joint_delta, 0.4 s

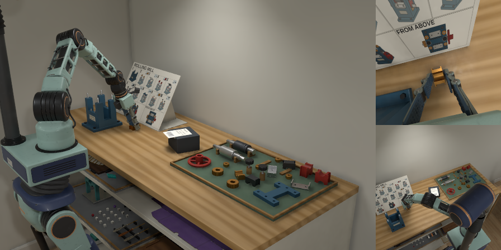R joints -52 57 -22 82 11 28 32, 583 360 26, 34 1 -94, 2 -100 0, 37. Torso joints 422. Base. Camera -527 -1440 830, 59 72 -36, 77 -63 -1

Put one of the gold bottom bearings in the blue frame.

R500500500500500500500481 B500500500
